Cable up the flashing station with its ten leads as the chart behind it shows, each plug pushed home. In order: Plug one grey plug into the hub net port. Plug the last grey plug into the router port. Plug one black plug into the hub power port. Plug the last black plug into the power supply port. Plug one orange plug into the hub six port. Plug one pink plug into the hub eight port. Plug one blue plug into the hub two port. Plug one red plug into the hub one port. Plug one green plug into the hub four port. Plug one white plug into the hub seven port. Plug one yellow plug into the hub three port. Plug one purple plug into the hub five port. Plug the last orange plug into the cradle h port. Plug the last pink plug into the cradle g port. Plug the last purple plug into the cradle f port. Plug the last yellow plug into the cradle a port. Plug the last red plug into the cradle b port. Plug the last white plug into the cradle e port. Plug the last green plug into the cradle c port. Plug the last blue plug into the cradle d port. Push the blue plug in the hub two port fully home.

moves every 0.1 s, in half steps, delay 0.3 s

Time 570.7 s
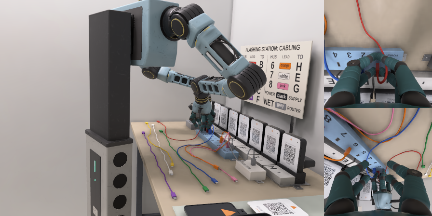C510 R549573564516586548405500531038t519473631i519527631m481527631r481473631e567515467 L558588601503600498480503598000t518502630i519493632m481490629r481508629e485514622

hold
R503494497500502506500 L499506501t500476484i500538470m500530480r500470479
R504486493499506513500 L499500501t500490493i500522485m500518491r500483491
R508474486501512525500 L499500501t500507499i500500496m500501500r500501500
R509464481501516537500 L499500501t500513501i500491499m500495502r500507502
R511458477503518544500 Lm500495503r500508503
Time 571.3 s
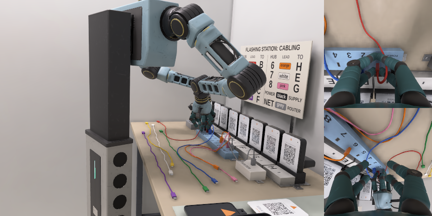C510 R549573564515586548405499531038t519473631i519527631m481527631r481473631e567515467 L558588601503600498480503598000t518502630i519493632m481490629r481508628e485514622

R511454477503518547500 Lm500495503r500508503
R512452476502520548500 Lm500496502r500507503
R512452476502520548500 Lr500506502
R512454476502520548500 Lm500498500r500505501
R512454476502520548500
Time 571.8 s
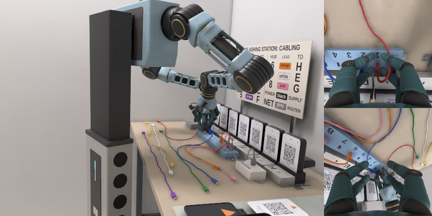C510 R551566560499588548412477541038t519473631i519527631m481527631r481473631e570509460 L558588601502600498480503598012t518515631i519486631m481485631r481514631e486514622

R512454476503520549500 L499494501
R512454476503520549500 L499486501
R512454476504520548500 L496470502m500500499r500503500
R511456477503518547500 L494452500
R508464480503516538500 L489428498m500501499r500501500
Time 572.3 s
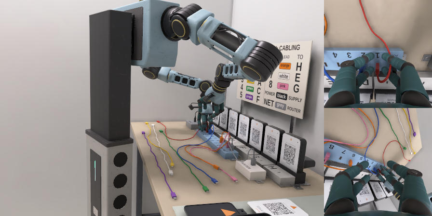C510 R553557555478583551430450551038t519473631i519527631m481527631r481473631e572499452 L558588601502600498480503598014t518515631i519485631m481483632r481516632e486514622

R505472486502512530500 L484410496m500501500r500498499
R501484490502506518500 L476396497500502500500m500501500r500497499
L469392498500506500500e484466540
R499498499 L461410504500516503500r500498500
L454436514502526504500
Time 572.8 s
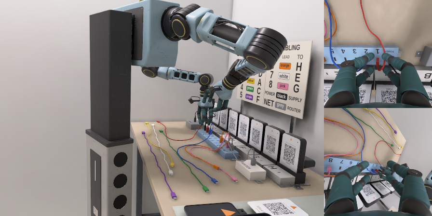C510 R555549551461573556455432557038t519473631i519527631m481527631r481473631e571491446 L557578601502600498480503598015t518515631i519485631m481483631r481519632e484511626

L448466523503536506500
L444486527503544506500
L443496529504548507500
L443500532503550508500
L443502532503550508500
